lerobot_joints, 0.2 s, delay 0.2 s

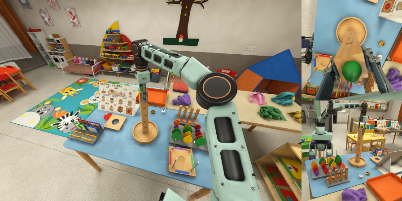R joints -24 55 73 57 -52 96 -61, 395 483 402, 0 1 -100, 66 75 1, 48. Torso joints 388. Base. Camera -7 180 794, 65 40 -64, 52 -85 0
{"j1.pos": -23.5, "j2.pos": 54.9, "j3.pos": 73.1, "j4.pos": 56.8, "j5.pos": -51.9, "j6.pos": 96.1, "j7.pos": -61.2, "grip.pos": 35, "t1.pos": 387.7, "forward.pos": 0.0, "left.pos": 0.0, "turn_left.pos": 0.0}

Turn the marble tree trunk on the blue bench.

{"j1.pos": -23.5, "j2.pos": 55.1, "j3.pos": 73.3, "j4.pos": 56.8, "j5.pos": -52.1, "j6.pos": 96.2, "j7.pos": -62.7, "grip.pos": 56, "t1.pos": 387.7, "forward.pos": -0.1, "left.pos": -0.2, "turn_left.pos": 0.0}
